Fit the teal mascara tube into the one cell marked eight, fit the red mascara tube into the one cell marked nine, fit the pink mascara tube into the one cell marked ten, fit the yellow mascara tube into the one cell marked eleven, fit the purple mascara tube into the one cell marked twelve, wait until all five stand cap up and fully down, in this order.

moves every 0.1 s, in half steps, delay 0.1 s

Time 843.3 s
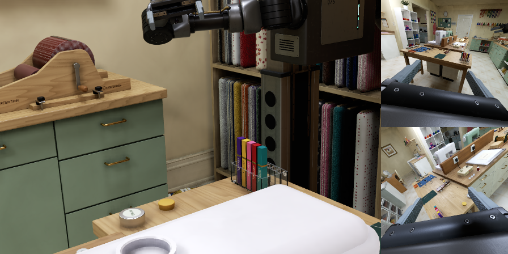C517 R491536591510529405401515494110e470551706 L680561654445507416418516555110e720610736

hold
R500506500 L500506500
R500520500e500518500 L500520500e500520500
R500534500e500536500 L500536500e501536498
R500546500e500546500 L500546500e500546500
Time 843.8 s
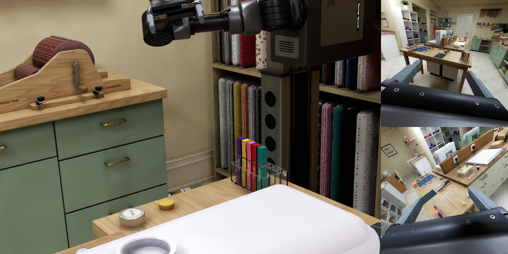C517 R491540591510529405401515494110e470553706 L680565654445507416418516555110e720612737

R500550500e501548503 L500548500e497548503
R499546502e501546503 L500546500e497546503
R501536503e501538498 L500536500e503538499
R502522501e500526496 L500522500e505524494
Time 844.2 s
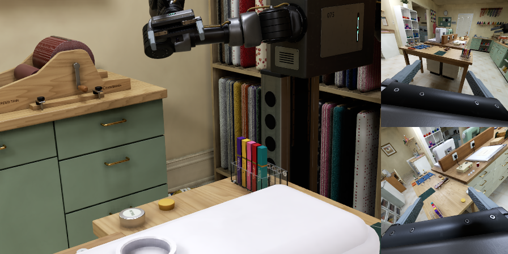C517 R491550591510529405401515494110e470563706 L679575654445507416418516555110e719622737

hold
hold
hold
hold
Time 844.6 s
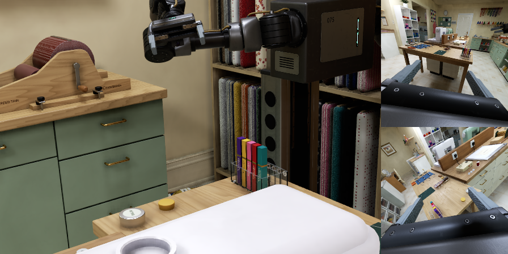C517 R491551591511529405401515494110e470566706 L680576653445507416418516555110e720625736

R503502499502500501500
R518510490507500503500
R537520482515500505500
R559532472524500509500 L502500501
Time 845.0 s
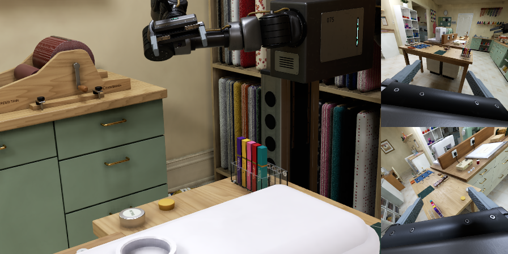C517 R493553590510533406401514494110e470565705 L679576654445507416418516555110e720625736

R570538466530500511500
R576540464532500512500
R573540465534498513500e529436403
R570540466532498512500e537438405
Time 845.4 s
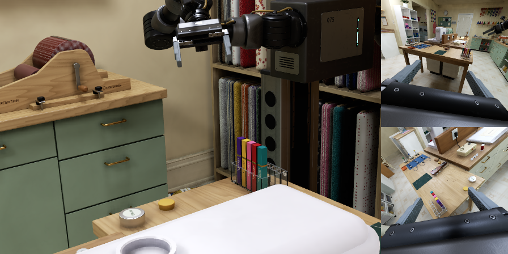C517 R508561583507553416400507496110e473553689 L680576654446507416418516555110e720625736

R567538469530500511500e547464392
R557532475524500509500e545482406
R541524481519500506500e534478441
R531518485515500505500e530468459
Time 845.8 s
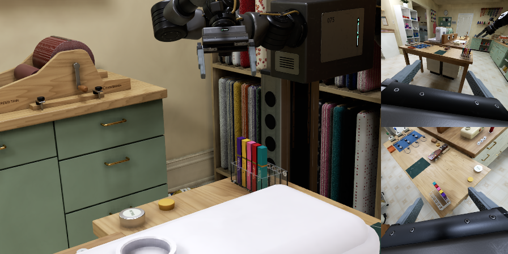C517 R521569577503570429400500496110e482544668 L680576653446507416418516555110e720626736

R529516489513500506500e527462469
R533518486515500507500e531444475
R538520484517500506500e542418480
R541520481517500506500e551412479
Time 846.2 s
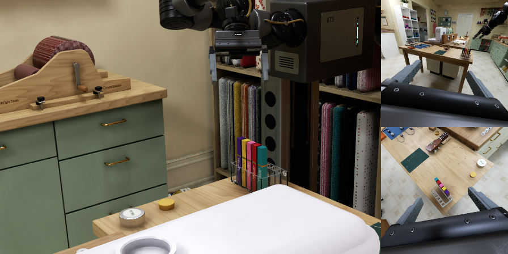C517 R528573574499578437400496497110e488535661 L679576654446507416418516555110e720625736

R543520482517498506500e562414475
R546522481519498506500e573418470
R547524479521498507500e584432459
R541520483517498506500
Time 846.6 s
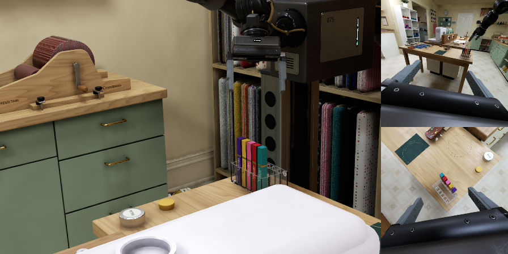C517 R537577570495586449400492495110e502516655 L680576654446507416418516555110e720625736

R527514488511500505500
R513506495505500502500
hold
hold
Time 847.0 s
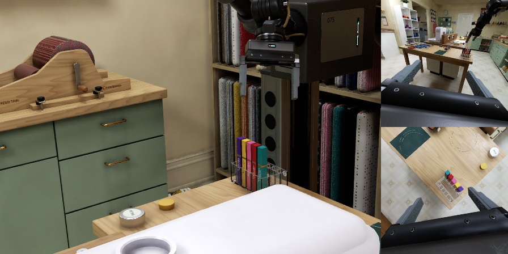C517 R543580567492589456401489494110e514510648 L680576654445507416418516555110e720625736

hold
R496510480501490498460
R491522461502482496460
R488532444503474493460
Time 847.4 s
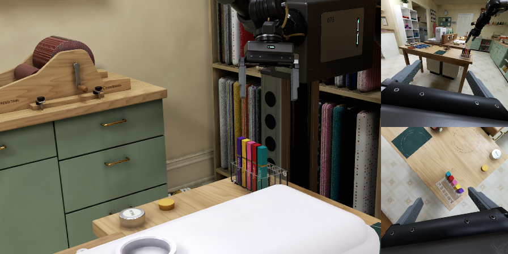C517 R542581565496589456401490489108e514511648 L680576654445507416418516555110e720625736

R486538434503468493460
R485544432503464493460
R488544435503464493460
R489544447502470495474
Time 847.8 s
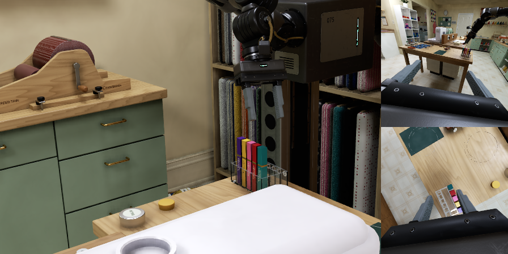C517 R539590551511591460406496466050e516518641 L680576654445507416418516555110e720625736

R492540459501474494500
R496530476500482496500
R498520490499488497500
R501510498
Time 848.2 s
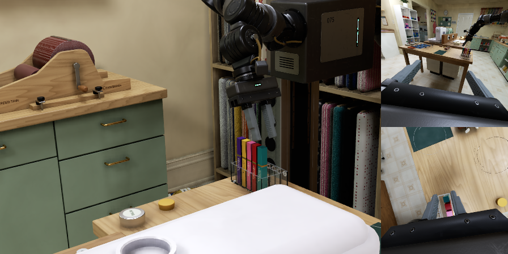C517 R538598543520591464413500451031e521525634 L680576653445507416418516555110e720625736

hold
hold
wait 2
R500508500
R500518500
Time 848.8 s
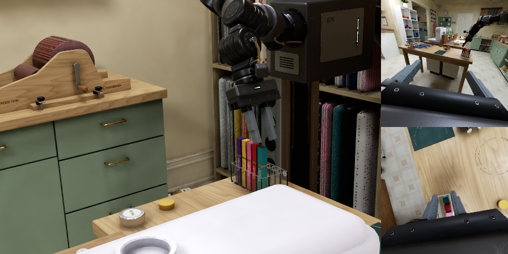C517 R538599543521591464414500449031e521526634 L680576654445507416418516555110e720625736

R500530500
R500536500
R499536502
R501530503
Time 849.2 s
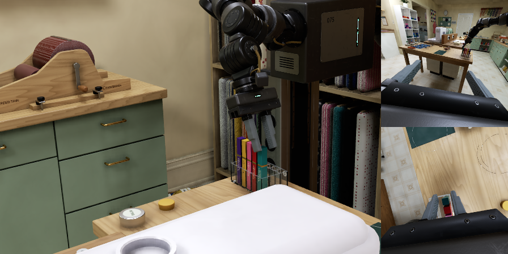C517 R538605543521591464414500450031e520528633 L680576654445507416418516555110e720625736

R502518501
R500506500
R500500500
R500500500501500498469
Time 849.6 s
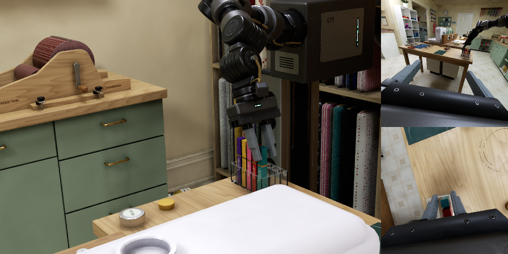C517 R538609543521591464414500450031e520531632 L680576654445507416418516555110e720625736

hold
hold
hold
hold
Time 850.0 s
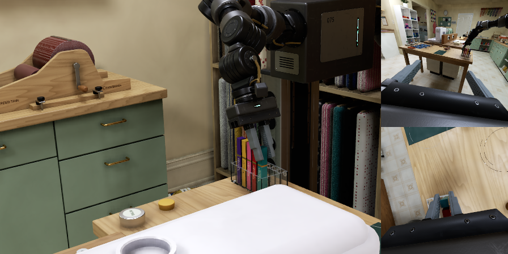C517 R538609543522591464414501449016e520531632 L680576654445507416418516555110e720625736

hold
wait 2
R499484502
R499468502
R502456501
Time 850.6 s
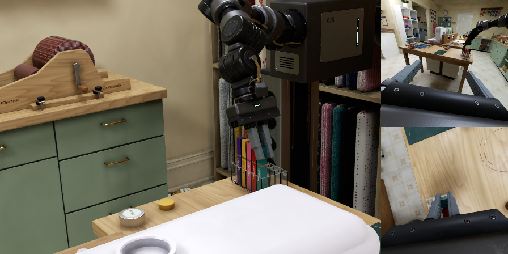C517 R538608543522591464414501450015e520530633 L680576653445507416418516555110e720625736

R502452501
R500456500501500503500
R502464501
R513472506
